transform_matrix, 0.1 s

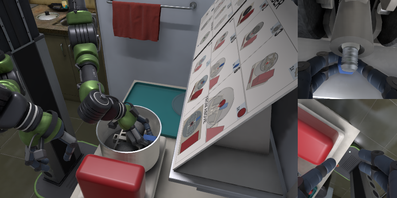R 386 -368 1082, 0 0 -100, -71 -71 0, 35, tips 0 -27 145, 12 25 146, -12 25 146. L 552 -130 974, 65 6 -76, -12 99 -3, 17, tips 0 17 144, 12 -18 146, -12 -17 146. Base. Camera 729 -591 1556, -28 72 -63, 93 36 0
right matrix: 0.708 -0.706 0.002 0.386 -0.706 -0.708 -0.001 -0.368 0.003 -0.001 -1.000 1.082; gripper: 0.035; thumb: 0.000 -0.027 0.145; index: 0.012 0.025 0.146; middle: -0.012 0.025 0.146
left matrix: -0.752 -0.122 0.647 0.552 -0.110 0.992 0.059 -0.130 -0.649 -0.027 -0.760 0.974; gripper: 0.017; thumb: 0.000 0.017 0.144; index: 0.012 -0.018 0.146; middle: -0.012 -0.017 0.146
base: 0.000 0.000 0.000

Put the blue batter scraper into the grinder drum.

right matrix: 0.708 -0.706 0.002 0.386 -0.706 -0.708 -0.002 -0.368 0.003 -0.001 -1.000 1.082; thumb: 0.000 -0.026 0.145
left matrix: -0.753 -0.122 0.646 0.551 -0.111 0.992 0.059 -0.130 -0.648 -0.027 -0.761 0.971; gripper: 0.003; thumb: 0.000 -0.009 0.131; index: 0.012 0.007 0.134; middle: -0.012 0.007 0.134
